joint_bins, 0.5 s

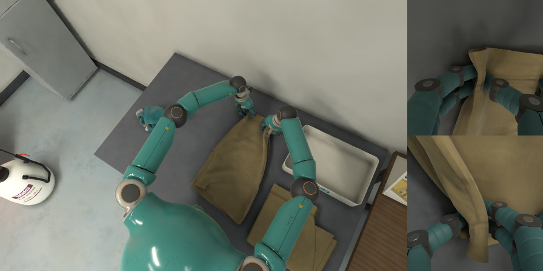R joints 104 31 -66 51 91 -79 -49, 649 -21 19, 2 25 -97, 0 97 25, 6, tips 0 -14 145, 12 9 147, -12 9 148. L joints 113 37 -93 44 -62 71 -64, 674 96 17, 1 -25 -97, 0 -97 25, 3, tips 0 15 146, 12 -4 147, -12 -7 146. Torso joints 393. Base. Camera 127 -134 1170, 28 29 -92, 53 -84 -10

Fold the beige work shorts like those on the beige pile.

128 149 130 173 119 135 153 0 128 153 114 128 108 117 128 112 117 143 159 115 189 123 99 155 0 128 122 126 128 132 126 128 134 127 128 128 128 128
